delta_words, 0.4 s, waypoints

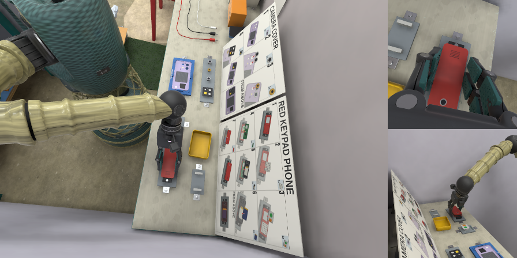R -36 685 138, -5 80 -60, -100 1 9, 47. Camera 738, 7 93 37, 100 -8 0

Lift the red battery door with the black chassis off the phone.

R up 4 tipaway 0 close 10
